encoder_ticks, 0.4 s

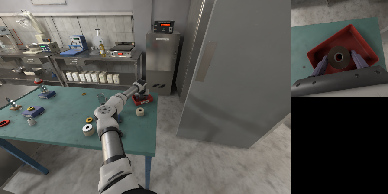R joints -23 89 95 59 104 60 -34, 1003 -89 28, 48 -6 -88, -11 -99 1, 71. Torso joints 635. Base. Camera 256 -13 592, 79 -12 -60, -14 -99 0
1788,3055,3126,2716,3231,2735,1661,71,635,0,0,2048

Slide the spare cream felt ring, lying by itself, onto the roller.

1785,3078,3112,2722,3216,2757,1665,71,635,0,0,2048
